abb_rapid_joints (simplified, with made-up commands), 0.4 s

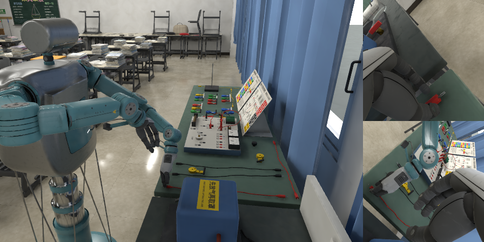R joints 106 52 -103 110 101 -43 -38, 488 -145 302, 34 -3 -94, 8 100 0, 26, tips 15 26 124, 24 68 125, 7 67 126. L joints 59 12 -76 53 94 -53 -65, 498 17 26, 0 0 -100, 0 100 0, 9, tips 15 -30 124, 16 -64 125, 6 -44 74. Torso joints 378. Base. Camera 707 -973 759, -13 91 -39, 99 14 0
T_ROB_R: MoveAbsJ [106.1,52.0,-102.6,109.5,100.5,-43.5,-38.1], v10, fine, tool0;
T_ROB_R: g_MoveTo 26.1;
T_ROB_R: Set_thumb [14.9,26.4,124.5];
T_ROB_R: Set_index [23.9,67.6,125.5];
T_ROB_R: Set_middle [6.7,67.3,125.6];
T_ROB_L: MoveAbsJ [59.5,12.2,-76.3,53.3,93.6,-53.0,-64.9], v10, fine, tool0;
T_ROB_L: g_MoveTo 9.2;
T_ROB_L: Set_thumb [15.0,-29.6,124.1];
T_ROB_L: Set_index [15.6,-63.8,125.2];
T_ROB_L: Set_middle [6.3,-43.7,74.3];
Set_torso [378.3];
Set_base [0.0,0.0,0.0];

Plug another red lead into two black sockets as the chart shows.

T_ROB_R: g_MoveTo 25.8;
T_ROB_R: Set_thumb [15.1,26.3,124.5];
T_ROB_R: Set_middle [6.6,67.4,125.6];
T_ROB_L: MoveAbsJ [58.3,11.8,-76.1,52.3,93.5,-52.3,-66.1], v30, fine, tool0;
T_ROB_L: g_MoveTo 9.4;
T_ROB_L: Set_thumb [15.1,-30.0,124.4];
T_ROB_L: Set_index [15.4,-64.3,125.3];
T_ROB_L: Set_middle [6.3,-43.6,74.0];
Set_base [0.1,0.2,0.0];
